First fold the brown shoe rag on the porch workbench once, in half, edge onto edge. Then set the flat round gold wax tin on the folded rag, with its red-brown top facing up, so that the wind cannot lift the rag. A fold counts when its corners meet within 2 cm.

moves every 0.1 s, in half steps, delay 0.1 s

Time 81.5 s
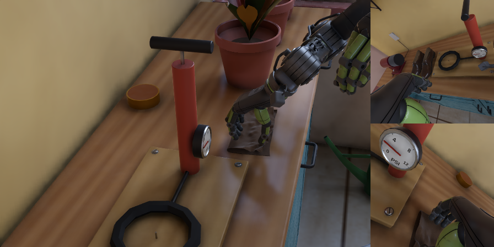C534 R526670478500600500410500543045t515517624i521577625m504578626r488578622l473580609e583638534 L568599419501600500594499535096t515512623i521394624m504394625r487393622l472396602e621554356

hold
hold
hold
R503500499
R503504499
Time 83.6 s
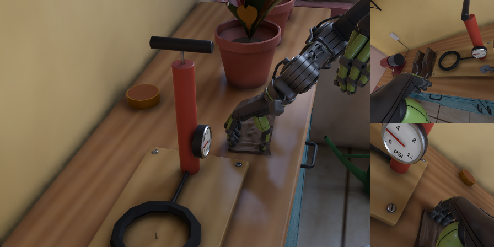C534 R526674478499600500410499543059t515510624i521584625m504584625r488584622l472587609e584640534 L569599419501600500594499535096t515512623i521394624m504394625r487393622l472396602e621554356

R511502497i500502500
Rt500498499
Rt500507501i500495500m500498501r500496500l500496500
R503502499t501516501i500491500m500495501
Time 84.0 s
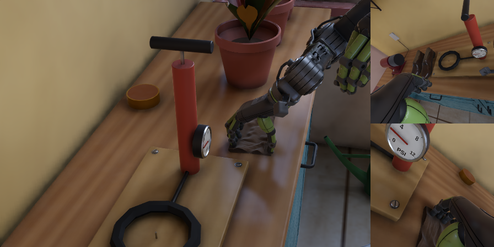C534 R528674477499600500410499543075t515501624i521589625m504592624r488588622l472590609e585640534 L569599419501600500594499535096t515512623i521394624m504394625r487393622l472396602e621554356

R503504499t501522500i500488500m500493501l500497500
Rt501518499i500490500m500493500r500497500l500498500
Rt500510499i500493500m500493500r500494500l500494500
Rt500503499i500493499m500492500r500491500l500491500
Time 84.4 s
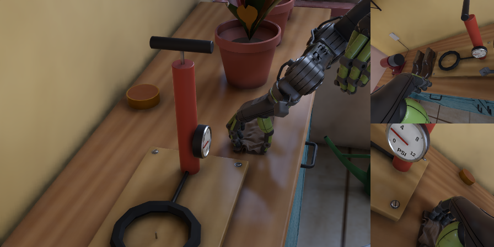C534 R528674477499600500410499543047t516520624i521579625m504586625r488583622l473585609e585640534 L569599419501600500594499535096t515512623i521394624m504394625r487393622l472396602e621554356

Rt499499500i500494500m500493500r500491500l500491500
Rt500497500i500496500r500493500l500494500
Rm500497500l500496500
Ri500498500r500497500l500497500
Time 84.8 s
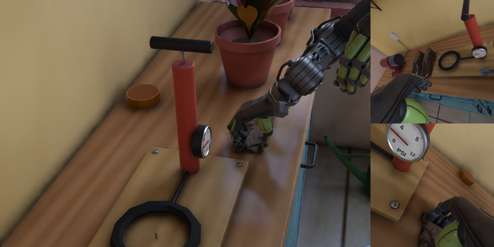C534 R528674477499600501410499543039t515523624i521574625m504578625r488573622l472575609e585640534 L569599419501600500594499535096t515512623i521394624m504394625r487393622l472396602e621554356

Rt500498501
Rm500499501
R502502501497500494500
R499500502496500491500r500499500l500499500
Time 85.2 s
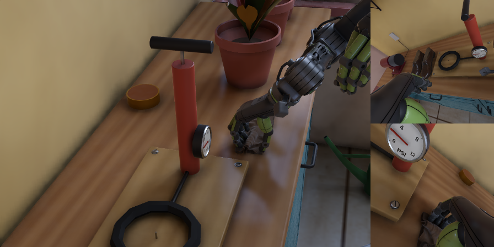C534 R528674477499600500410499543040t515520624i521573625m504577625r488570622l472572609e585640534 L569599419501600500594499535096t515512623i521394624m504394625r487393622l472396602e621554356

R495500504496500491500m500498500
R493500505496500491500i500499500r500499500l500499500
R489500507r500499500l500499500
R488502509t500501500i500500501r500499500
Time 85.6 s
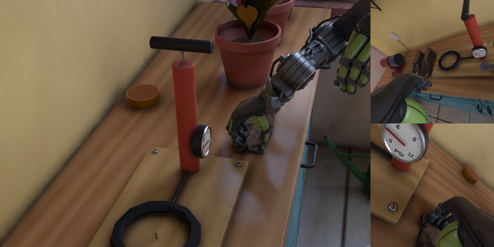C534 R526674477505600497410506543038t515520625i521570625m504574625r488569622l472571609e584640534 L569599419501600500594499535096t515512623i521394624m504394625r487393622l472396602e621554356

R488502509r500499500l500499500
R489500507m500501501r500499500l500499500
R490502506t500501500i500502500m500500501r500498500l500498500
R493502505i500501500
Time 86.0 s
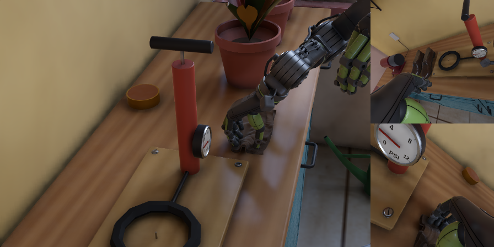C534 R524674479505600497410506543035t515520625i521568625m504573625r488568622l472570609e583639534 L569599419501600500594499535096t515512623i521394624m504394625r487393622l472396602e621554356

Rt500502500m500500501
hold
Rr500499500l500499500
Ri500501501m500501501
R499502502
R493502505t499501500i500500501r500499500l500499500
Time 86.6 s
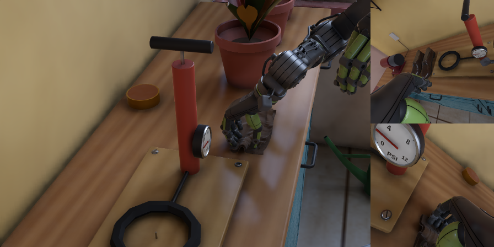C534 R523674479505600497410506543032t516522625i521567625m504571625r488566622l472568609e583639534 L569599419501600500594499535096t515512623i521394624m504394625r487393622l472396602e621554356

R488500509m500501500l500498500
R486494508t500502499m500500501r500498500
R489488507t500502500i501501500
R491478508501500503500m500499500
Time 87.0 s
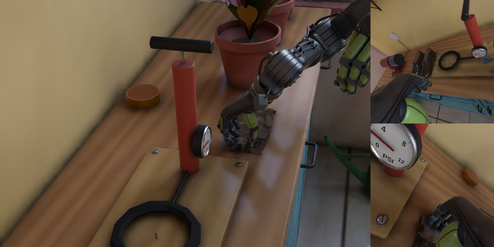C534 R521674480506600497410506543030t515523624i520566626m504571625r488564622l472566609e582638534 L569599419501600500594499535096t515512623i521394624m504394625r487393622l472396602e621554356

R492470509501500505500
R487466515504498509500t500494500i500509500m500506500r500511500l500512500
R484466521506496513500t500482500i500518500m500516500r500519500l500523500
R485470519506496513500i500518500m500516500l500518500
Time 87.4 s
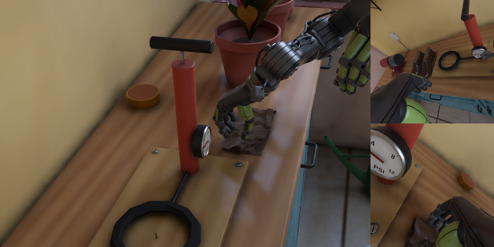C534 R518668483502600499410502543032t515523625i521569625m504571625r488566622l472569609e581636536 L569599419501600500594499535096t515512623i521394624m504394625r487393622l472396602e621554356

R489478515504498509500i500512500r500511500l502508500
R496488507502498504500r500508500l501501500
Rl500503499
hold
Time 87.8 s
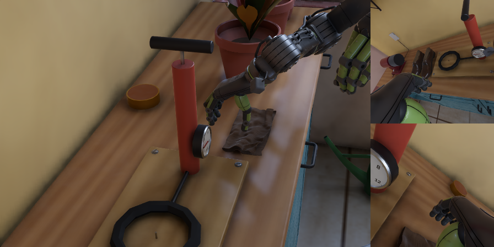C534 R515664486495600502409495540065t515507625i521587626m504587625r488585622l473587610e580634539 L569599419501600500594499535096t515512623i521394624m504394625r487393622l472396602e621554356

hold
R511500488t500502500r500498500l500499500
R523504476500498500500t500507500i500498500m500498500
R532506468499496502500t500502500
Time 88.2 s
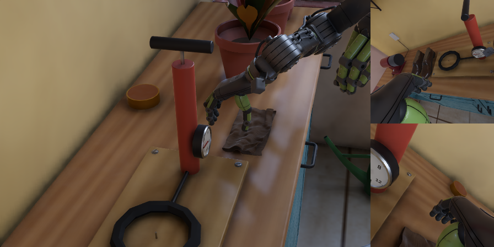C534 R516664485495600503409495540065t515507624i521587626m504587625r488587622l472589609e580635538 L569599419501600500594499535096t515512623i521394624m504394625r487393622l472396602e621554356

R537508463499496502500t500505500i500497500m500498500e505510487
R534512469500496500500t500498500i500499500
R526516475
R515520486
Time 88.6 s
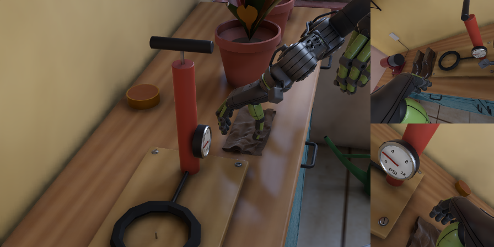C534 R522666478494600502407494537059t515511625i521585626m504585625r488586622l472588609e581637535 L569599419501600500594499535096t515512623i521394624m504394625r487393622l472396602e621554356

R507520495
R503512499
hold
hold
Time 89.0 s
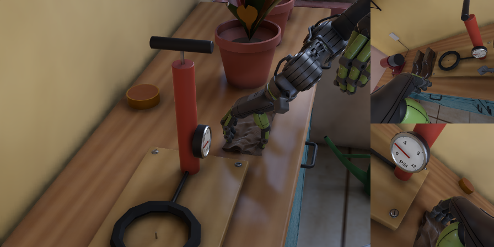C534 R524671476495600502407494537061t515509624i521585626m504585625r488586622l472588609e583639534 L569599419501600500594499535096t515512623i521394624m504394625r487393622l472396602e621554356

hold
R503502499
R503506499
R502510501
R502510501
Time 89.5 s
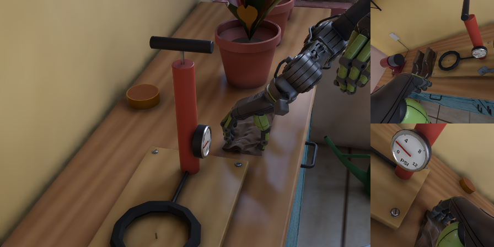C534 R524672476495600502407494537061t515509624i521585626m504585625r488586622l472588609e583639534 L569599419501600500594499535096t515512623i521394624m504394625r487393622l472396602e621554356

R503510502499498502500
R503508499
R502508501
R502498501
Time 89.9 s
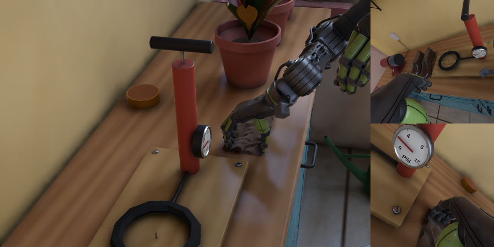C534 R524674476494600501407494536061t514509624i521585626m504585625r488586622l472588609e584640535 L569599419501600500594499535096t515512623i521394624m504394625r487393622l472396602e621554356

hold
Rt500499500
hold
hold
hold
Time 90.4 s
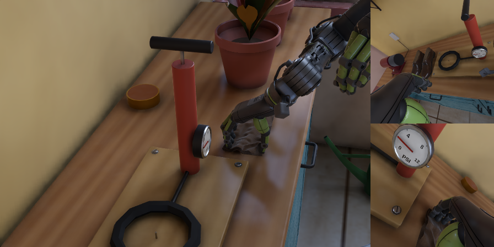C534 R524674476494600502407494536062t515508624i521585626m504585625r488586622l472588609e584640535 L569599419501600500594499535096t515512623i521394624m504394625r487393622l472396602e621554356

R505498499t500505500i500495500m500495500r500495500l500494500
hold
R505498499t500505500r500495500
R505498499t500505500i500498500r500494500l500496500
Rt501512498i500494499m500497499l500495500
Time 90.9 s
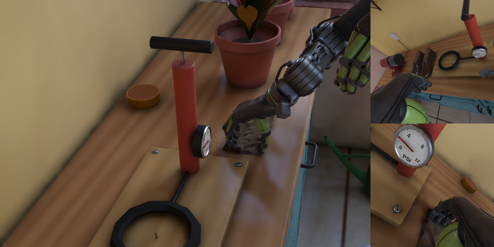C534 R525674476494600502407494536053t515512624i521580626m504580625r488581622l472582609e585640535 L569599419501600500594499535096t515512623i521394624m504394625r487393622l472396602e621554356

Rt501518497i499490499m500495499r500495499
Rt501512498i499493499m500495499r500496499l500496500
Rt500504500i500496500m500495500r500495500l500495500
Rt500498501m500496500r500494500l500494500
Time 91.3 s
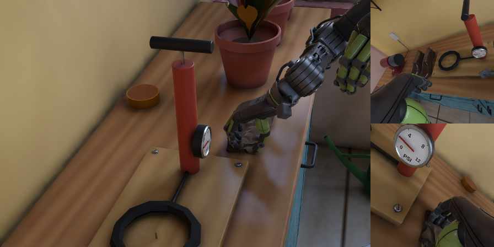C534 R525674476494600502407494536030t516528622i521572625m504576624r488574621l472577609e585640534 L569599419501600500594499535096t515512623i521394624m504394625r487393622l472396602e621554356

Rt499497501l500495500
Rt499497501r500496500l500496500
Rm500499501
Rt500498501
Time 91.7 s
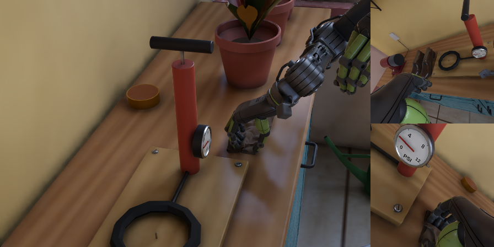C534 R525674476494600502407494536030t515526623i521571625m504572624r488568621l472570609e585640534 L569599419501600500594499535096t515512623i521394624m504394625r487393622l472396602e621554356

Rr499499500l500499500
Rm500499500r499498500l500498500
Rr500498500
R502486501m500499500
R498472503
R494462515502502501500t500491500i500509500m500509500r500513500l501512500
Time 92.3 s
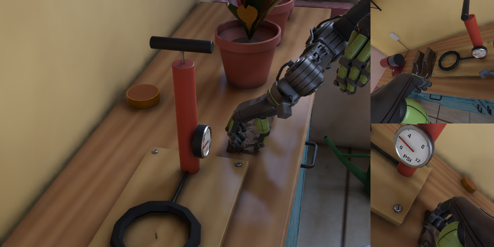C534 R525673476494600502407494536032t515524624i521571625m504571625r488565622l472567609e584640534 L569599419501600500594499535096t515512623i521394624m504394625r487393622l472396602e621554356

R489460528
R492472523501500503500t500492500r500512500l501511500
R500488509l500505500
hold
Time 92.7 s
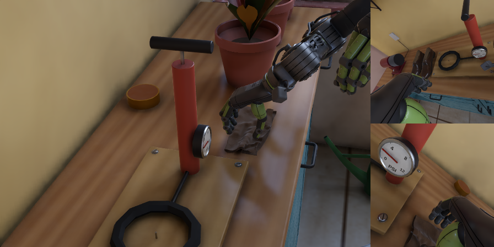C534 R523666480493600502407493537048t515516624i521579625m504579625r488578622l473579609e583637537 L569599419501600500594499535096t515512623i521394624m504394625r487393622l472396602e621554356

hold
R499494502500502504500t500489500i500511500m500511500r500511500l500508500
R495490504501504510500t500478500i500522501m500522500r500522500l500516496
R491486508502508517500t500476499i500524499m500524500r500524500l500516494
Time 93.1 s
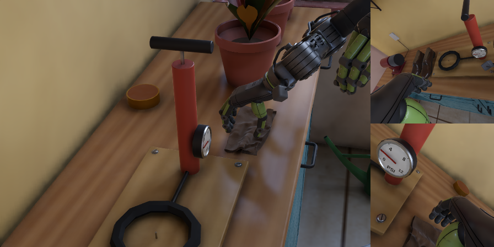C534 R523665480492600502408491537055t515512624i521582625m504582625r488582622l472584610e583637537 L569599419501600500594499535096t515512623i521394624m504394625r487393622l472396602e621554356

R486482513502512524500i500514498l500510495
R479476516502516529500
R473472515501520531500l499506497
R468470516502522529500l499506497
